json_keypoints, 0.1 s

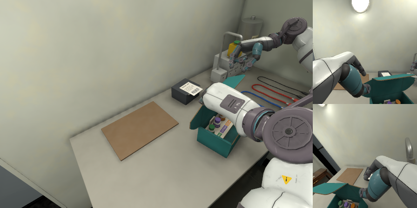R 953 -176 1080, -21 78 -58, 96 27 0, 17, tips 21 32 153, 23 84 155, 9 54 93. L 802 134 1131, 47 -43 -77, -88 -34 -34, 18, tips 21 -31 153, 23 -85 155, 9 -54 93. Base. Camera 581 455 1471, 66 -35 -67, -54 -84 -8
{"right": {"points": [979.1, -270.1, 1149.8, 935.6, -181.0, 1079.8, 971.3, -171.1, 1079.9], "thumb": [21.3, 31.8, 152.7], "index": [22.7, 84.2, 154.5], "middle": [8.6, 54.2, 92.8]}, "left": {"points": [746.2, 185.9, 1223.1, 785.5, 127.3, 1124.2, 818.7, 140.3, 1136.9], "thumb": [21.0, -31.3, 153.3], "index": [22.5, -84.6, 155.0], "middle": [8.8, -54.4, 92.6]}, "base": [0.0, 0.0, 0.000]}

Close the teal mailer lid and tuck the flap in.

{"right": {"points": [979.3, -269.8, 1149.2, 936.0, -180.7, 1079.0, 971.5, -170.9, 1079.2], "thumb": [21.4, 31.2, 152.7], "index": [22.6, 84.1, 154.5], "middle": [8.5, 54.8, 92.9]}, "left": {"points": [771.0, 222.8, 1202.9, 799.4, 148.3, 1111.2, 834.0, 161.1, 1119.3], "thumb": [21.1, -30.5, 153.8], "index": [22.7, -85.1, 154.8], "middle": [8.8, -54.3, 92.7]}, "base": [0.1, 0.2, 0.000]}
